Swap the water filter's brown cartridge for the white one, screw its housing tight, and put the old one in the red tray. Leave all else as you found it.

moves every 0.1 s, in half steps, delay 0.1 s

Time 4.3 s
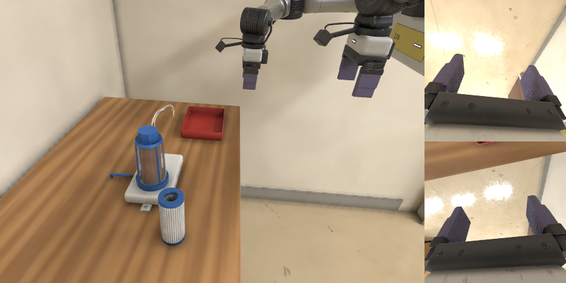C533 R533580465500600500508500600094e573529536 L582556398500600500508500600094e620479333

hold
B503500503
B511500509
B523500518
B535500528
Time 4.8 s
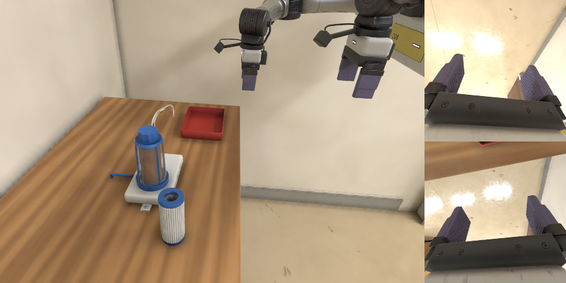C533 R531581463500600500507500600094e571529535 L581556397500600500507500600094e620479332

B545499537
B553497543
B560495549
B564494553
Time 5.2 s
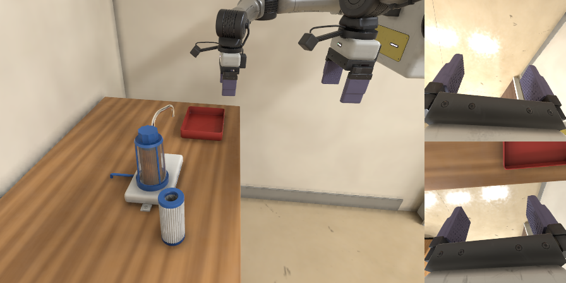C533 R512581449500600500496500600094e547529526 L569556389500600500496500600094e616479329

B566491556
B566487556
B563485555
B559484553
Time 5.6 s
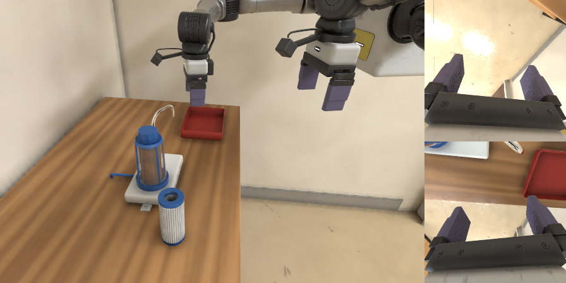C533 R489580430500600500479500598094e511529511 L554556379500600500479500598094e610479328

B553484549
B545484543
B536485535
B527488527
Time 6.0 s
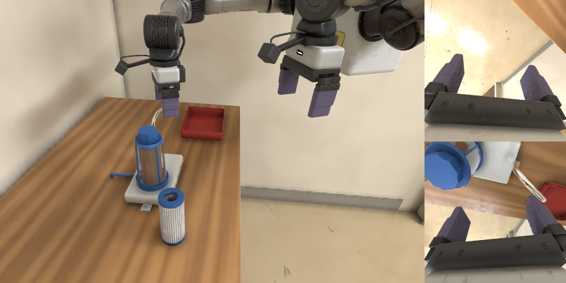C533 R473580413500600500466500594094e483529496 L545556373500600500466500594094e607479329

B518492518
B508496508
hold
hold
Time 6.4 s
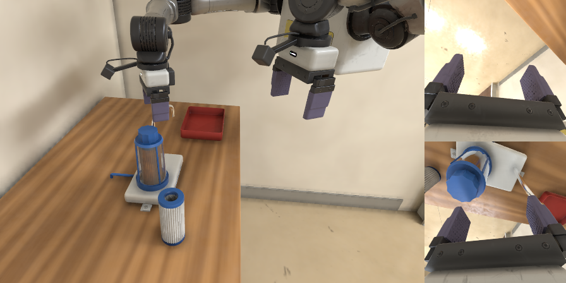C533 R468580408500600500462500593094e472529490 L542556371500600500462500593094e606479330

hold
hold
hold
hold
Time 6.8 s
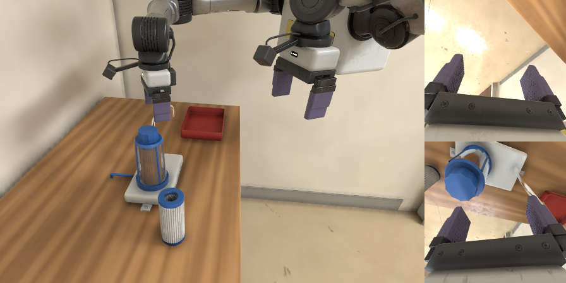C533 R469580409500600500462500593094e473529490 L543556371500600500462500593094e606479330

hold
hold
hold
L499498504504498501500
L499498508511494505500e512504498
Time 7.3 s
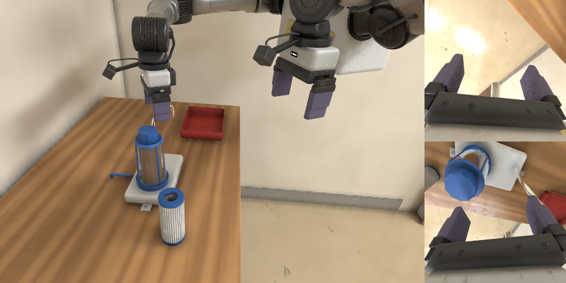C533 R469581409500600500462500593094e473529490 L543556371500600500462500593094e606479330

L496494513519490506500e520504497
L494492519525488509500e526508497
L489488524530484512500e532514496
L486480528536480515500e538518495
